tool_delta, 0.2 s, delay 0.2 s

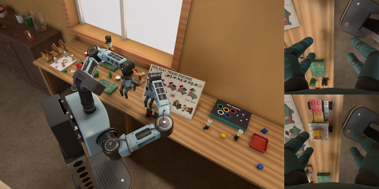R 92 968 848, 0 100 0, -56 0 -83, 84, tips 19 -50 131, 19 50 131, -19 49 132, -19 -49 132. L -69 932 907, 0 100 1, -56 1 -83, 70, tips 18 44 131, 19 -43 131, -19 -43 131, -19 43 131. Base. Camera 1163, 2 73 69, 100 -3 0

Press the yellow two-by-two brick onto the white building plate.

R529539475499500500501t500500500i500501500m500502499r500499500 L501501500500500500499t500500500i500500500m500500500r500500500
